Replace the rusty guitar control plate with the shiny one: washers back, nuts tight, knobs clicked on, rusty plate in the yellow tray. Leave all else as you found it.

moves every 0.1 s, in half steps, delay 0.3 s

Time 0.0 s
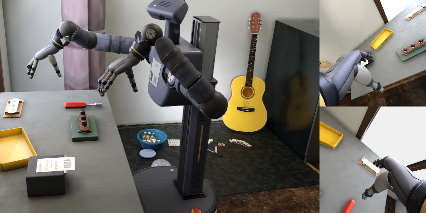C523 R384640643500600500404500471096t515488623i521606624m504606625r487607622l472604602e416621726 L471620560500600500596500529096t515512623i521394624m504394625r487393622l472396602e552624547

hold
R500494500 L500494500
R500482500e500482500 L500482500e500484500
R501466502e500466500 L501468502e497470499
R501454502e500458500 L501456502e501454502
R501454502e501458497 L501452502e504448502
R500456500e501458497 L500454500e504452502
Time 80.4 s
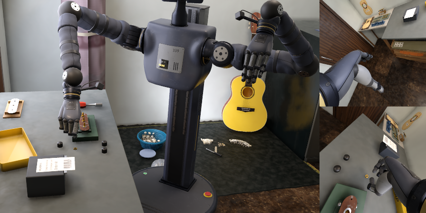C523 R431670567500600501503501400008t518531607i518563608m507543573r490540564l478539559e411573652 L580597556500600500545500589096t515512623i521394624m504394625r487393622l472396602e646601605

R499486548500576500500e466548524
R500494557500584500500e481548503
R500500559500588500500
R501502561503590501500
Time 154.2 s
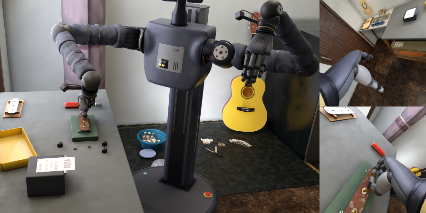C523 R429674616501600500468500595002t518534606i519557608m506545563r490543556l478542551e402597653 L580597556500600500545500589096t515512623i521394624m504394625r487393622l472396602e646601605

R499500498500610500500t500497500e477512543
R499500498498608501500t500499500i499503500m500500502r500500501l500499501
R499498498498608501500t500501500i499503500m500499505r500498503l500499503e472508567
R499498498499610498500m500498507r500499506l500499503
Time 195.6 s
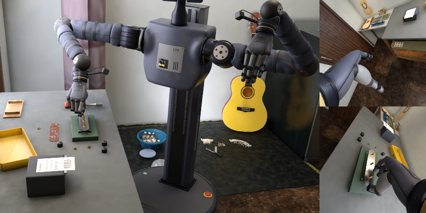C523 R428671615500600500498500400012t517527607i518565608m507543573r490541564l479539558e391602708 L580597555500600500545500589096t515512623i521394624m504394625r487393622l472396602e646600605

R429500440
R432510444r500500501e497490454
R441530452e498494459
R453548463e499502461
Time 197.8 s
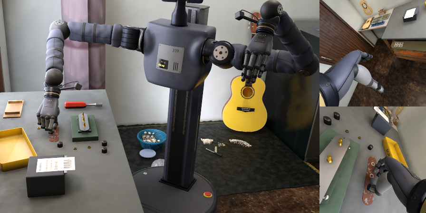C523 R403684595500600500498500400010t517529607i518565608m507543574r490541566l478539559e390602691 L580597556500600500545500589096t515512623i521394624m504394625r487393622l472396602e646600605

Rt500504500i500496501
Rt500505500
Ri500495501
Ri500495500
Ri500495500
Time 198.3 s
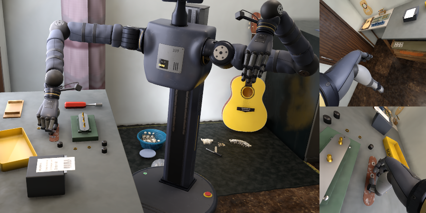C523 R403684595500600500498500400008t517531606i518563607m507543574r490541566l478539559e390603691 L580597556500600500545500589096t515512623i521394624m504394625r487393622l472396602e646600605

Ri500498500
Rt500499499i500499499r500500499
Rt501502498i501497498m500500497r500500497l501501498
hold
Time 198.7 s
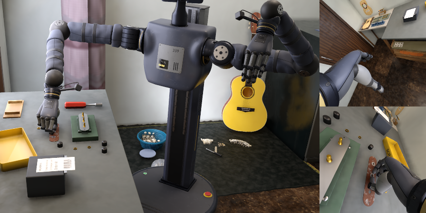C523 R403684595500600499498499400003t517534607i518559608m507543574r490541566l478539559e390603691 L580597556500600500545500589096t515512623i521394624m504394625r487393622l472396602e646600605

R499498503t501503499m500500497r500500497l501501497
R501490502m500500497r500500497
R500484500i500496499m500500497l500500498
R500478500t500503498m500500497r500500497l500500498
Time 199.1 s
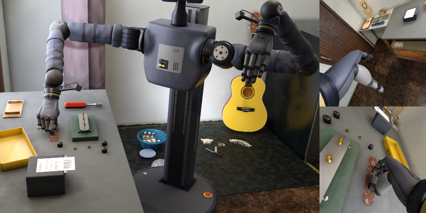C523 R403684595500600499498499400003t518533606i519559607m507543571r490541564l479540558e390603691 L580597556500600500545500589096t515512623i521394624m504394625r487393622l472396602e646600605

R507458503m500500497l500500498
R518436505500504500500
R549438514500506500500m500501498r500501498l500501498e502478518
R579450524500508500500e501478513
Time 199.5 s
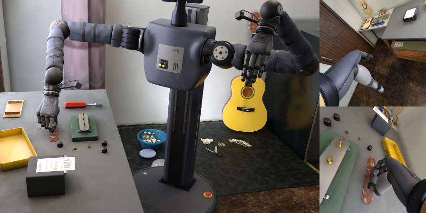C523 R403681595500600500498500400003t518533606i518559608m507543568r490541561l479540555e390602692 L580597556500600500545500589096t515512623i521394624m504394625r487393622l472396602e646600605

R594474529502508499500
R595494528502506499500
R578506522500504500500
R552508515500504500500
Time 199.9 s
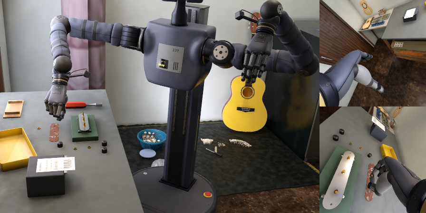C523 R413669598500600500494500400003t518533606i518559608m507544565r490541558l478541553e390598696 L580597556500600500545500589096t515512623i521394624m504394625r487393622l472396602e646601605

R527506509
R509502504
hold
hold
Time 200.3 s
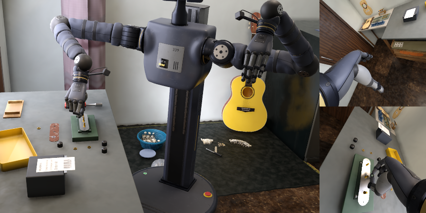C523 R430669603500600500489500401003t518533606i518559608m507544565r490541558l478541553e390598693 L580597556500600500545500589096t515512623i521394624m504394625r487393622l472396602e646601605

hold
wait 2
R500504500
R502506499
R502510499
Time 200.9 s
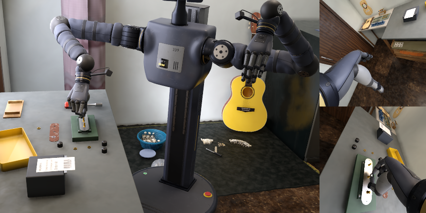C523 R431669604500600500489500401003t518533606i518559608m507544565r490541558l478541553e390598693 L580597556500600500545500589096t515512623i521394624m504394625r487393622l472396602e646601605

R500514500
R500516500
R500516500
R501514502
